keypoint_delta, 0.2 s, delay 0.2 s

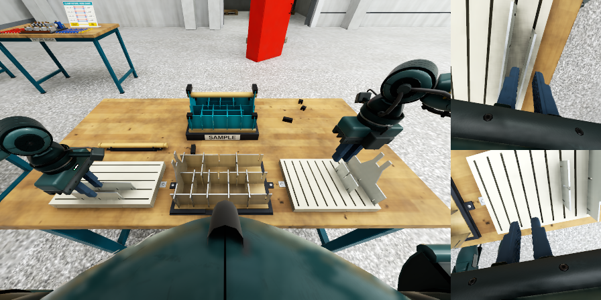R 323 332 275, -1 100 0, 100 1 1, 16. L -381 410 218, 0 100 0, 0 0 -100, 20. Base. Head 0 48. Camera 508, 0 74 67, 100 0 0

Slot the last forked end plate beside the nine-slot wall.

R594489509501500501501500500 L500500500 B500500500
